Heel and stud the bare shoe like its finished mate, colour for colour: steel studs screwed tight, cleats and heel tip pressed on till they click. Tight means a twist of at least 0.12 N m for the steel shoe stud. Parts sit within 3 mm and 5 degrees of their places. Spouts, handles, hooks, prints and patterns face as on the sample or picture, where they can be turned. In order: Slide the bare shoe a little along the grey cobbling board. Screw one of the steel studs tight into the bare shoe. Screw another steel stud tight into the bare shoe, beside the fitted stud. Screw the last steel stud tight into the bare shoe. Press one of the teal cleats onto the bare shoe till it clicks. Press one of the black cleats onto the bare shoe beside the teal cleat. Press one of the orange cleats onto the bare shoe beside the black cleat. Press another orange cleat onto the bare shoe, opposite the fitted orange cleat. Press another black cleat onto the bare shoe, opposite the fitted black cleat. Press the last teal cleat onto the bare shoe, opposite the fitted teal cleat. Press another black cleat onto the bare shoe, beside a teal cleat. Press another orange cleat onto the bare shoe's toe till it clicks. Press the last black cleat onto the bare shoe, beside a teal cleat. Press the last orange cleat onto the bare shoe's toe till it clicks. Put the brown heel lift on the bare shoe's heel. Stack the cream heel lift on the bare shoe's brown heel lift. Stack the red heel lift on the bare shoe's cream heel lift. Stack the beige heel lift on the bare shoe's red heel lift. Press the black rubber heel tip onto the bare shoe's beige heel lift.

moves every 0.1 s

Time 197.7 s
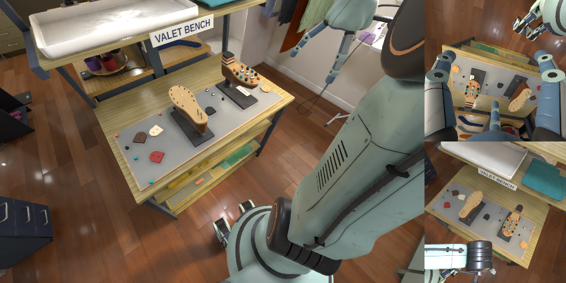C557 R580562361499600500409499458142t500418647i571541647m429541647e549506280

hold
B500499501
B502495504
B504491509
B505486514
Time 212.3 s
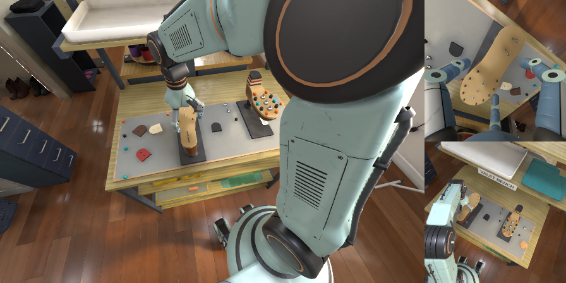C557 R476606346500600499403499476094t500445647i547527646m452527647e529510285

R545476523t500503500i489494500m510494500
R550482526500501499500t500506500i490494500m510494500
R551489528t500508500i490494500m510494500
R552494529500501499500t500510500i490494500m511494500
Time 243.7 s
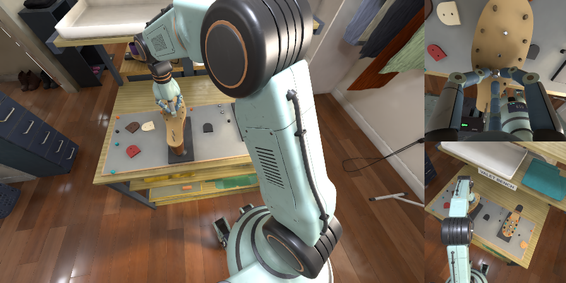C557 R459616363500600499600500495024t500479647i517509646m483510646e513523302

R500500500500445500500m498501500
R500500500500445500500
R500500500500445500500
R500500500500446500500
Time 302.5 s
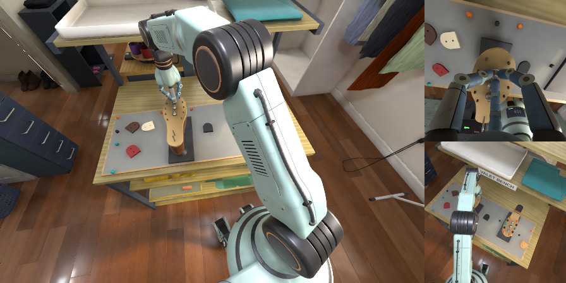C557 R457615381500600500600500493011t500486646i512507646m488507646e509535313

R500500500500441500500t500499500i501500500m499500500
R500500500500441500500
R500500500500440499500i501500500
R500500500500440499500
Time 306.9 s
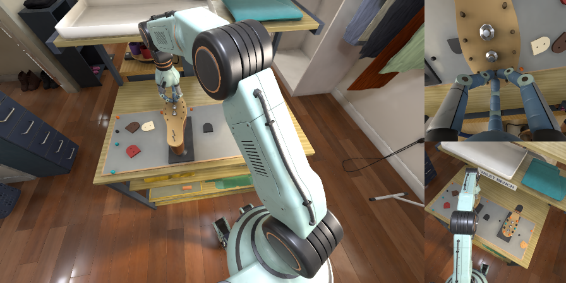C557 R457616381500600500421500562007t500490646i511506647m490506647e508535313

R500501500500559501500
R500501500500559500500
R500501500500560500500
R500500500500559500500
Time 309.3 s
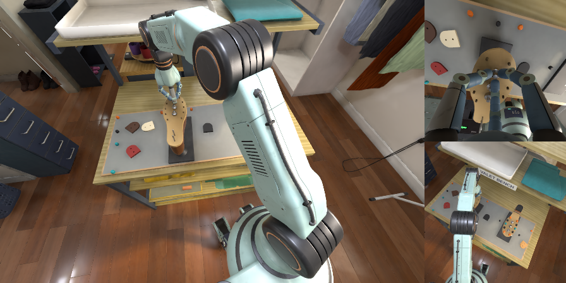C557 R457615381500600500600500494013t500485647i513507647m487507647e509535313

R500500500500450500500
R500500500500449500500
R500500500500450499500
R500500500500449499500
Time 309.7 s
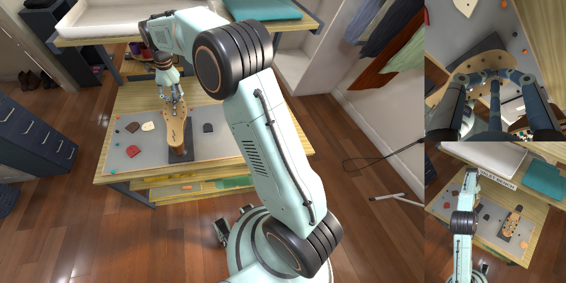C557 R457615381500600500576500565014t500485647i513507647m487508647e509535313

R500500500500449500500
R500500500500450500500
R500500500500450500500
R500500500500452500500
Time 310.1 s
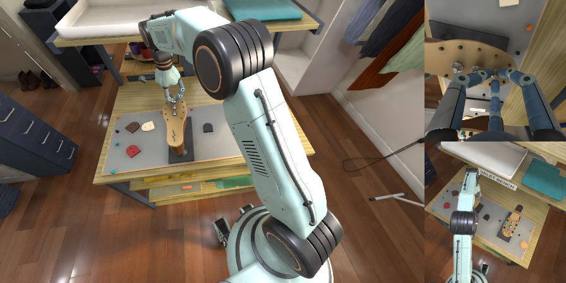C557 R457615381499600500510500600014t500485647i513507647m487508647e509535313

R500500500500470499500
hold
hold
hold
R501502500500501500500t500506500i495497500m505497500
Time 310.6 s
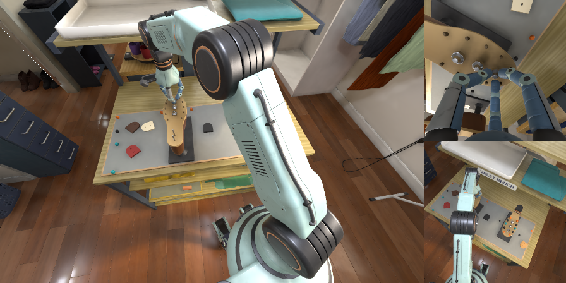C557 R457615381500600500492500600014t500485647i513507647m487508647e509535313

R501503500500502500500
R500502500500505500500t500506500i495497500m505497500
R500501500500511500500t500501499i499499499
R500502500500527500500t500505497i494496496m505497496
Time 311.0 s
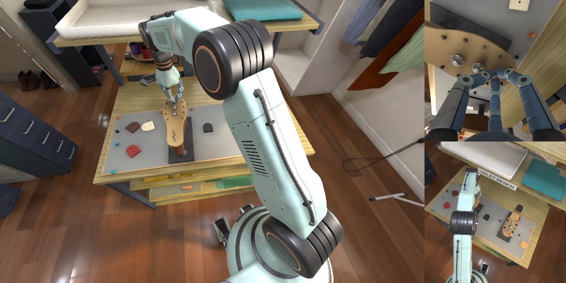C557 R457616381500600500501500600007t500489648i511506648m490506648e509535313

R500502500500542501500t500508496i489495494m509494494
R500501500500550501500t500510495i486494492m511493492
R500501500500551500500m512493493
R500501500500551500500
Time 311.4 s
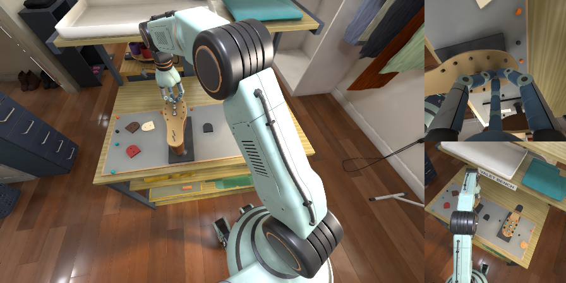C557 R457616381500600500565500576007t500490647i511505647m490507647e509535313

R500501500500550501500
R500501500500550501500
R500501500500551500500
R500501500500551500500
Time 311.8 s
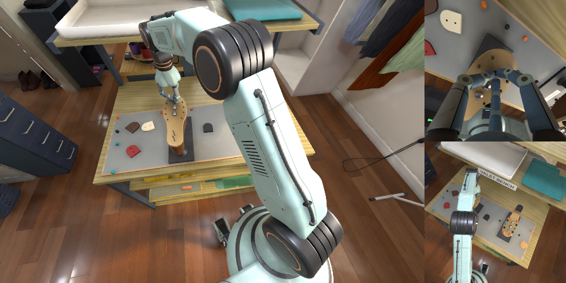C557 R457616381500600500600500509007t500490647i512505647m490507647e509535313

R500501500500551501500
R501501501500551501500
R501501501500547500500
R501501500500530500500
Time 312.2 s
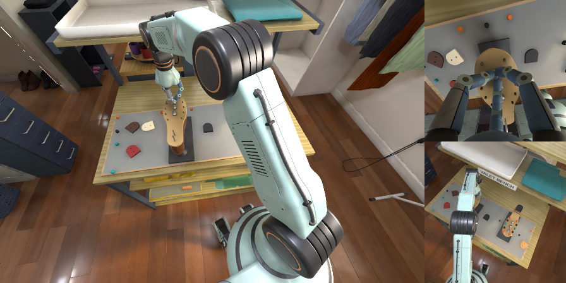C557 R457616381500600500580500439008t500490647i513500647m493511647e509535313

hold
hold
hold
R500499500500496500500t500507496i488497494m508491494
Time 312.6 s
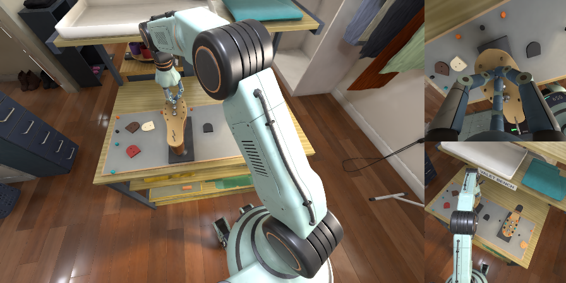C557 R457616381500600500573500432008t500490646i513499647m493511647e509535313

R500498500500489500500t500499498i496502497m500496497
R501498500500474500500t500491500i504506499m492501499
R501498500500460500500t500488501i507508500m490502500
R500499500500453500500t500490501i507510501m489501501
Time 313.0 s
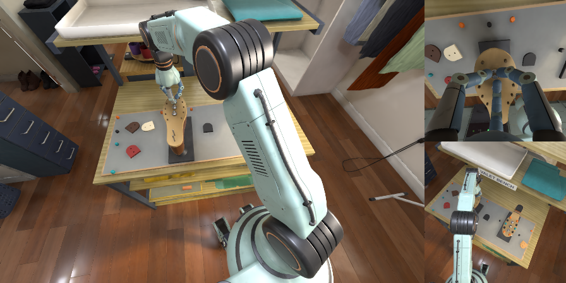C557 R457616381500600500593500463017t500483646i515504646m488511646e509535313

R499500500500451500500i504507501m493500501
R500500500500451499500t500499500
R500500500500452499500i500501500
R500500500500452500500
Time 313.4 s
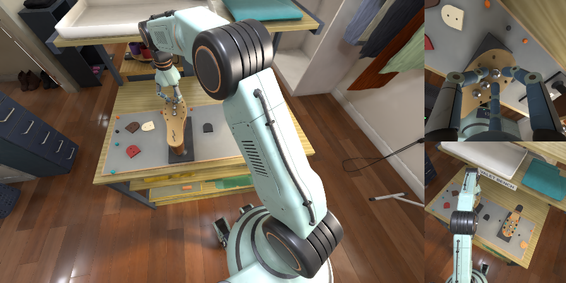C557 R457616381500600500596500527028t500478647i519511646m481511646e509535313

R500500500499452500500
R500500500499452500500
R500501500500454500500
R500504500500472500500
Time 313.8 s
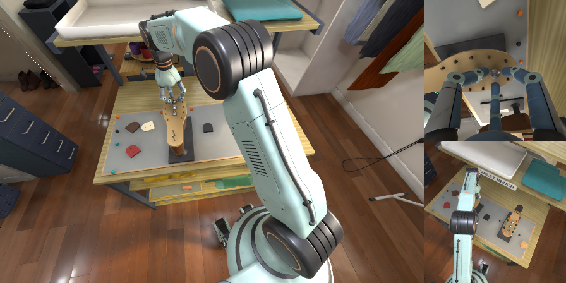C557 R457616381500600500547500588028t500478647i519511646m481511646e509535313

R500507499500490500500
R500506500
hold
hold
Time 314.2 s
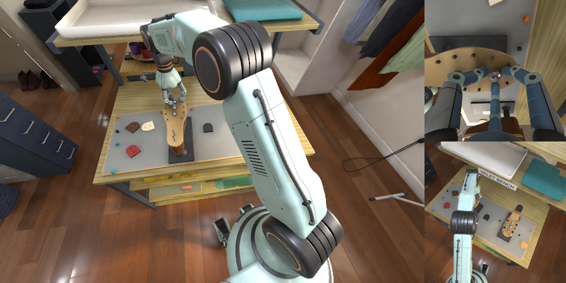C557 R457618381500600500539500592028t500478647i519511646m481511646e508535313

hold
Rt500505500i496498500m504498500
R500501500500501500500
R500503500500502500500t500505500i496498500m504498500
R500504500500504500500t500505500i496497500m504497500
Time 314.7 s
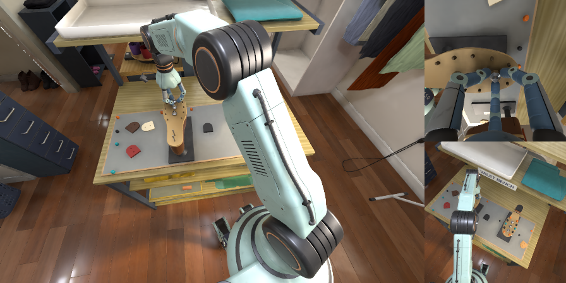C557 R457618381499600500541500591019t500483647i515509647m485509647e508535314

R500503500500511500500t500500499i496497500m504497500
R500503501500518500500t500502499i497498499m503498499
R500503501500522500500t500507496i491496495m508494495
R500503500500523500500t500513494i485494491m513491491
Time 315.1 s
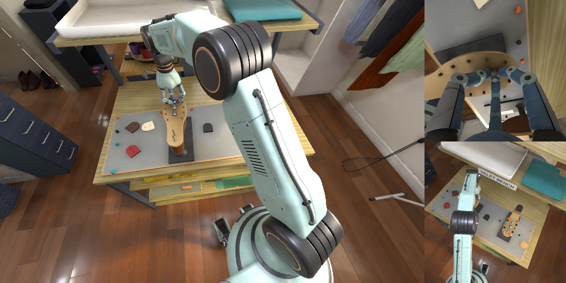C557 R457618381500600500564500577016t500484646i515506646m487509646e508535314

R500503500500523500500t500514494i484495491m514490491
R500502500500524500500i483496492m513489492
R500502500500523500500t500511495i482497492m512487492
R500502500500522500500i481498492m511485492
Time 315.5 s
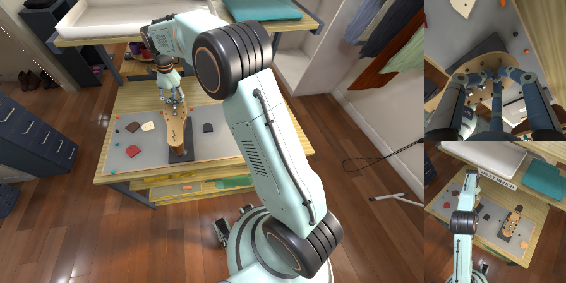C557 R457618381500600500586500551015t500485646i516504646m489512645e508535314

R500502500500517500500m510484492
R500502500500512500500i481499491m510483492
R499502500500509500500
R500500500500500500500i480500491m509482492
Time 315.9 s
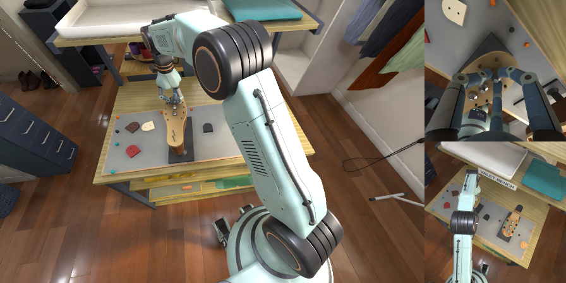C557 R457618381500600500593500538015t500485646i515505646m489512646e508535314

hold
Ri480500491m509481491
hold
Ri483496491m508481491
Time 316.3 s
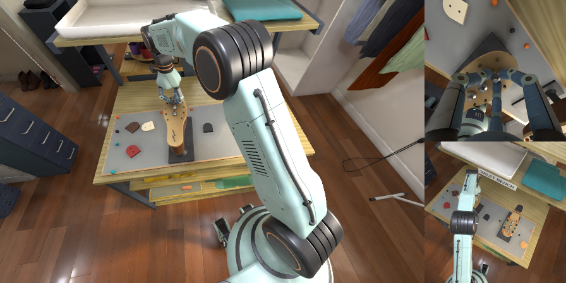C557 R458618381500600500591500541015t500485646i512509646m488511646e509535313

R499501500500500500500i486495493m510485492
R499500500500493500500t500505498i493498497m505494497
R499498500500484500500t500499500i501500500m500501500
R500490500500481500500t500497500i502501500m498501500
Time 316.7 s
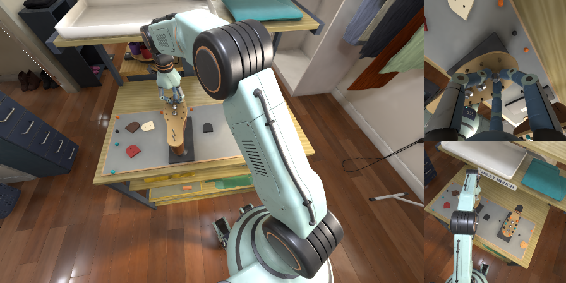C557 R458618381499600500584500555018t500484646i513510646m487512646e509535313

R500479499500482500500t500495500i504502500m496502500
R500480499500487500500t500495500i504502500
R500491500t500496500i504501500m495500500
Ri503500500
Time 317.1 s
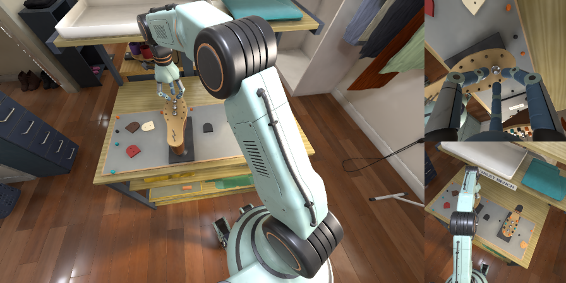C557 R458611381499600500575500567026t500478646i517511646m483513646e509534312

Ri503500501m497499501
Rt500497501i504501501m496500501
R497494497t500494501i506503501m494502501
R492487494500499500500t500495500m495502500
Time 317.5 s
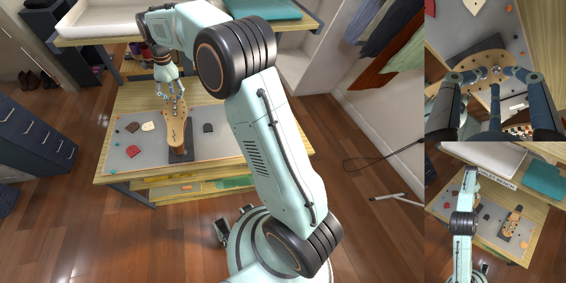C557 R457610380499600500575500567036t500474647i522513647m478513647e509533312

R481490484
R468500473
R460509466500499500500
R457516463
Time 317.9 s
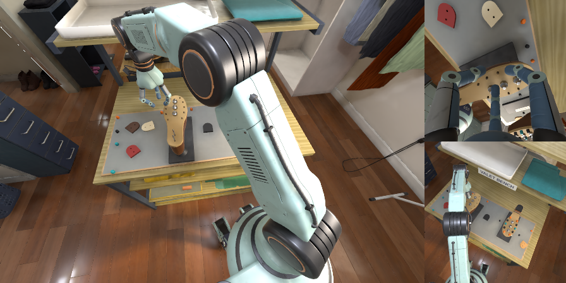C557 R442611368499600500574500568040t500472646i524514647m476514647e504533308

R457521461500499500500
R459523461500499500500
R460526460
R462528461499499501500
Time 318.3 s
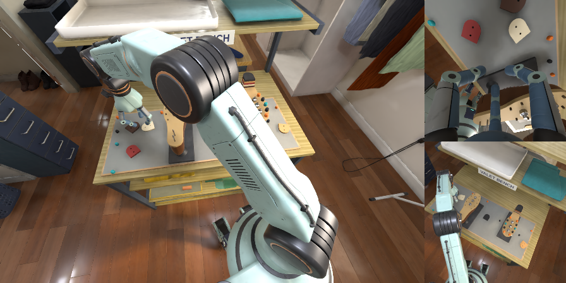C557 R424621350500600500573500569040t500472646i524514647m476514647e495536302

R462529461
R463529462500499500500
R463531461500498500500
R463531461
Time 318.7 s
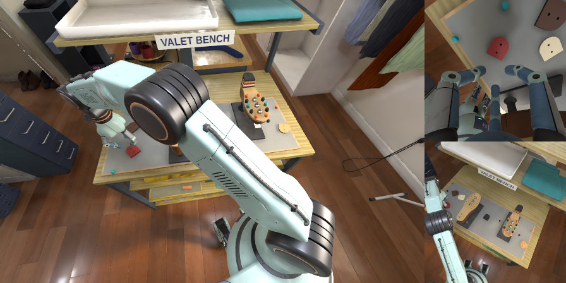C557 R408635333500600500571500570040t500472646i524514647m476514647e484544297

R463531461500499501500
R463531461
R468528466500499501500
R475525473
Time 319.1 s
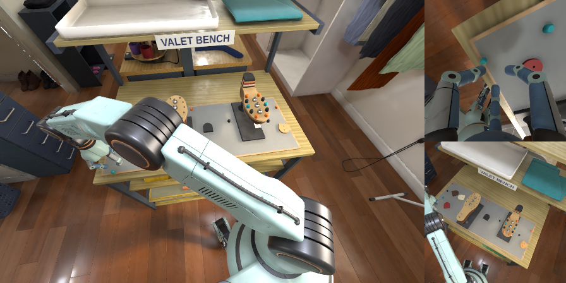C557 R394647317500600500570500571040t500472646i524514647m476514647e472556291

R483520482
R490516489500499500500
R495509495
hold
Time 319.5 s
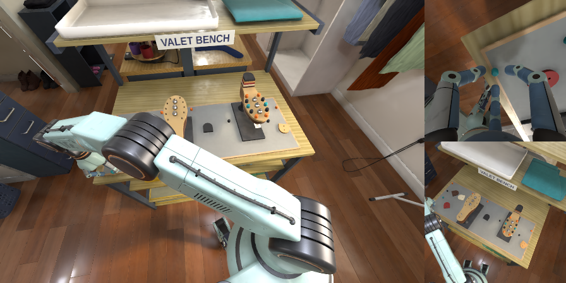C557 R390653313500600500570499572040t500472646i524514647m476514647e468562288

hold
hold
hold
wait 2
R502507499t500504500i495497500m505497500
